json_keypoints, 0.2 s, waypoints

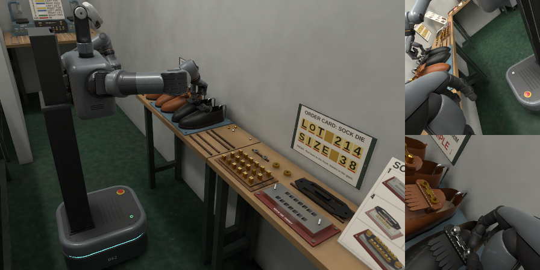R 568 -72 873, 0 -1 -100, 88 48 0, 0, tips 17 34 107, 25 56 109, 6 45 64, -14 43 56. L 249 441 876, 2 0 -100, -21 98 0, 45, tips 17 -4 124, 27 -88 125, 6 -44 75, -13 -40 66. Base. Camera -139 -1425 1485, 42 77 -48, 88 -47 3
{"right": {"points": [568.0, -70.9, 993.1, 559.3, -76.3, 873.1, 576.9, -66.7, 873.1], "thumb": [16.6, 34.2, 107.3], "index": [24.7, 55.8, 108.6], "middle": [5.6, 44.9, 63.5], "ring": [-13.6, 43.2, 56.3]}, "left": {"points": [246.4, 440.7, 996.0, 242.0, 472.3, 875.9, 255.4, 408.8, 876.2], "thumb": [16.9, -4.3, 123.7], "index": [27.3, -87.8, 125.0], "middle": [5.6, -43.6, 74.6], "ring": [-13.1, -40.0, 66.5]}, "base": [0.0, 0.0, 0.000]}

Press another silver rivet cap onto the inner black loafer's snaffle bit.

{"right": {"points": [569.2, -71.8, 983.7, 559.7, -77.4, 863.8, 577.3, -67.8, 863.6], "thumb": [18.4, 45.5, 103.0], "index": [23.7, 45.3, 102.4], "middle": [5.6, 45.0, 64.0], "ring": [-13.5, 43.3, 56.2]}, "left": {"points": [247.6, 440.8, 995.7, 243.0, 472.3, 875.6, 256.4, 409.0, 875.9], "thumb": [17.1, -4.4, 123.7], "index": [27.1, -87.6, 125.0], "middle": [5.6, -43.9, 74.4], "ring": [-13.1, -39.9, 66.7]}, "base": [0.0, 0.0, 0.001]}
